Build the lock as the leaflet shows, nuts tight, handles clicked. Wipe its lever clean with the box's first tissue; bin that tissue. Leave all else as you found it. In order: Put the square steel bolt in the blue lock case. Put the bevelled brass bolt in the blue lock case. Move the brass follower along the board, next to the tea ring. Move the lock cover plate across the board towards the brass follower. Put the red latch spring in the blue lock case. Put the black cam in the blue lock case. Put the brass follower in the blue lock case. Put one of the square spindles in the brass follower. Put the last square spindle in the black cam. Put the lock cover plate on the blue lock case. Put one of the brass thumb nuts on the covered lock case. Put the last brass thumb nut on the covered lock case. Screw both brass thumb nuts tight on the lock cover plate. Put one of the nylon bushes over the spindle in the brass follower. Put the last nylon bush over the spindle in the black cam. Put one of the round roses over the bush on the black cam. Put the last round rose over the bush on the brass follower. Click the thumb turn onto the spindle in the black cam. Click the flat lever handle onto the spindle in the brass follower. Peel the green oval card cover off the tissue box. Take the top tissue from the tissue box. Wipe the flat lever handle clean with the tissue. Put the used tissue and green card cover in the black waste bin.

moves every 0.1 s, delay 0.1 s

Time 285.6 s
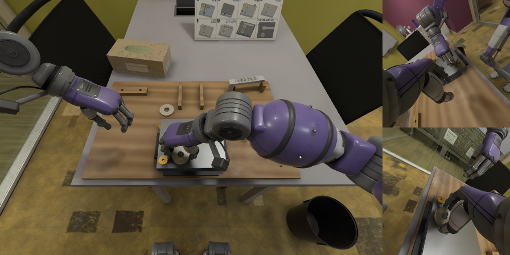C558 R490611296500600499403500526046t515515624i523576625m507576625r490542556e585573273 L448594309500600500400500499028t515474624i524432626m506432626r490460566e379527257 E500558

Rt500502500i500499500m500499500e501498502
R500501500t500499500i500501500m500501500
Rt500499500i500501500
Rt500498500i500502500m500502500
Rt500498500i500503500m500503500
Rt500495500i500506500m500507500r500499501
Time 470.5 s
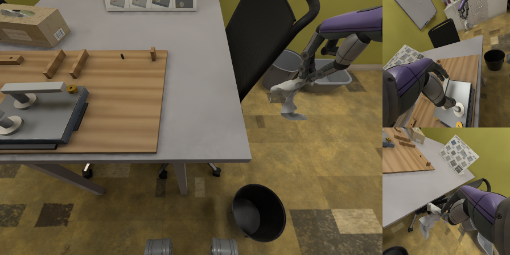C558 R557556314500600500457500590000t516545622i523556625m505552623r490543556e618541248 L401540295500600500424500435059t515490625i524416625m507416625r490460566e371526219 E500558

hold
hold
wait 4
R506502498500503500500
R514504496500507500500
R526508493500514500500
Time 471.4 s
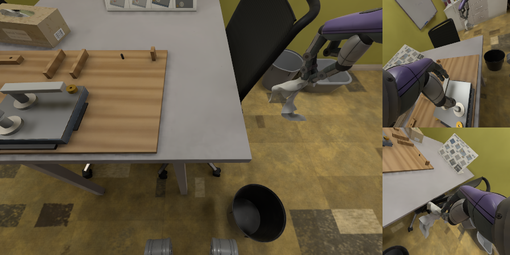C558 R559557313500600500460500592000t516545622i523556625m505552623r490543556e619540247 L401540295500600500424500435059t515490625i524416625m507416625r490460566e372526218 E500558

R535513490500519500500
R537518489500520500500e510427447
R535523488500520500500
R529533486499516500500
R519546484498510500500i498490496
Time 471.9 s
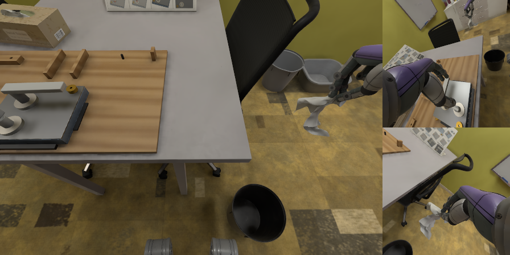C558 R577567308500600499494501600000t516545622i523556625m505552623r490543556e624513225 L401540295500600500424500435059t515490625i524416625m507416625r490460566e372527219 E500558

R510555484497505500500
R503557485497502500500
R500560485497500500500
R500560485497500499500
R500558485497500499500
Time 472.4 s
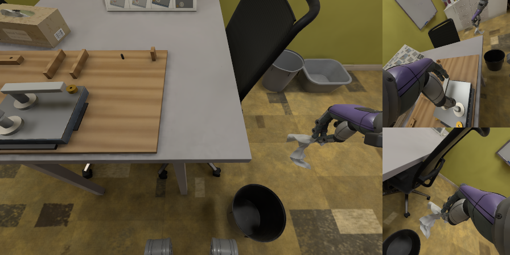C558 R580598299499600494500506600000t516545622i523556625m505552623r490543556e624513224 L401540295500600500424500435059t515490625i524416625m507416625r490460566e371526218 E500558

R500558486498500500500
R500558486498500500500
R500558485497500499500
R500558484497500499500
R500554485497500500500
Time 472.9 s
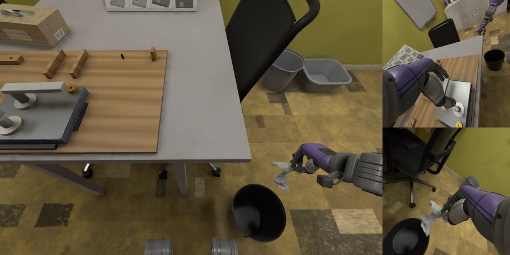C558 R580630290500599488500512599000t516545622i523556625m505552623r490543556e624533228 L401540295500600500424500435059t515490625i524416625m507416625r490460566e371526218 E500558

R499552485497500500500
R499548486498500500500
R500546486498500500500
R500544486498500500500e489529500
R499545486498500500500e487529500
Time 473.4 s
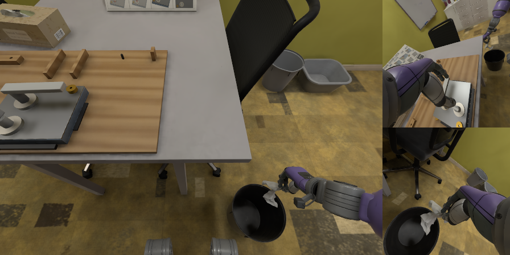C558 R580658282500599483500517599000t516545622i523556625m505552623r490543556e619552228 L401540295500600500424500435059t515490625i524416625m507416625r490460566e371526218 E500558

R499544487498500499500
R499545485497500499500
R499545484497500500500
R499545485498500500500
R499546485498500500500
